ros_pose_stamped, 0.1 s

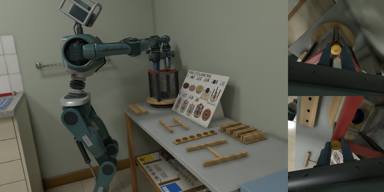R 503 109 1027, 0 0 -100, 65 76 0, 25. L 607 295 1026, 0 0 -100, 83 -56 0, 23. Base. Camera 321 -1581 1251, 4 97 -23, 99 -6 -8
right_pose: {position: {x: 0.5034, y: 0.1092, z: 1.0271}, orientation: {x: 0.344, y: 0.939, z: 0.000, w: 0.002}}
right_gripper: {position: 0.0249}
left_pose: {position: {x: 0.6065, y: 0.2951, z: 1.0256}, orientation: {x: 0.883, y: 0.470, z: 0.001, w: 0.001}}
left_gripper: {position: 0.0234}
base: {forward: 0.0000, left: 0.0000, turn_left: 0.000}

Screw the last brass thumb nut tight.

right_pose: {position: {x: 0.5035, y: 0.1092, z: 1.0271}, orientation: {x: 0.568, y: 0.823, z: -0.001, w: 0.002}}
right_gripper: {position: 0.0000}
left_pose: {position: {x: 0.6066, y: 0.2951, z: 1.0256}, orientation: {x: 0.972, y: 0.234, z: 0.001, w: 0.001}}
left_gripper: {position: 0.0000}
